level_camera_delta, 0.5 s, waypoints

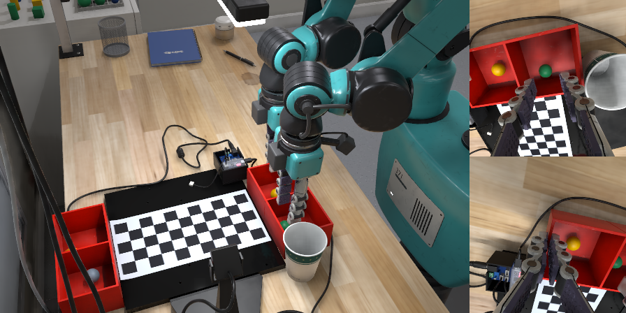R 79 653 749, 0 100 0, 33 0 -94, 3. L 96 629 604, -2 100 7, 33 7 -94, 36. Camera 716, 0 65 76, 100 0 0

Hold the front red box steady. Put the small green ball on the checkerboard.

R500501500500500500497 L498559505
